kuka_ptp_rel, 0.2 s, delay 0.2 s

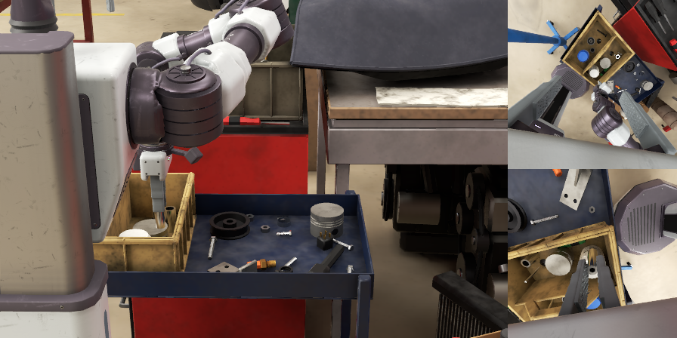R joints 100 21 -113 119 -69 -1 96, 418 -103 160, 0 -1 -100, -100 0 0, 15. L joints 155 -6 -147 76 -39 76 -159, 510 41 550, 0 0 -100, 45 -89 0, 104. Torso joints 606. Camera -1102 -351 911, 92 4 -40, 3 -100 -1

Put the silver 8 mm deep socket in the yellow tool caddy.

R: PTP_REL {A1 -3.48, A2 -0.72, A3 -2.17, A4 -3.08, A5 2.33, A6 -3.01, A7 -2.45}
R: GRIP(6.0)
